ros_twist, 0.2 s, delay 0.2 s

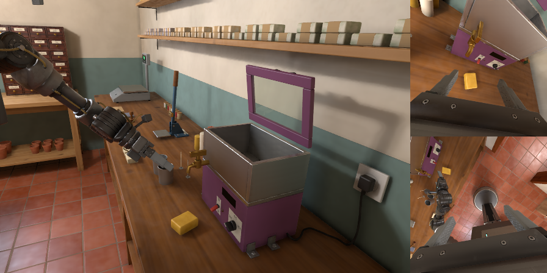R 379 71 651, 0 0 -100, 0 -100 0, 110. L 527 355 210, 69 31 -66, 64 -69 35, 89. Camera 890 -292 592, -32 88 -36, 94 35 3

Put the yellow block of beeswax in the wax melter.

right_twist: {linear: {x: 0.000, y: 0.000, z: 0.000}, angular: {x: 0.00, y: 0.00, z: 0.00}}
right_gripper: {position: 0.110}
left_twist: {linear: {x: 0.074, y: -0.068, z: -0.136}, angular: {x: -0.13, y: 0.64, z: 0.35}}
left_gripper: {position: 0.089}
